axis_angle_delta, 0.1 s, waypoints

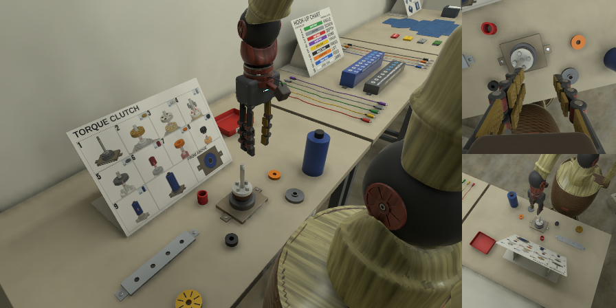R 399 -173 207, 0 -2 -100, -21 -98 2, 45. Base. Camera 31 339 638, 53 -60 -60, -76 -65 -2

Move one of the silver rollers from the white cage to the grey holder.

position: 2.6 2.5 -1.6; rotation: 0.70 -0.28 -0.66 0.9; gripper: 1.9
base: 0.1 0.0 0.0
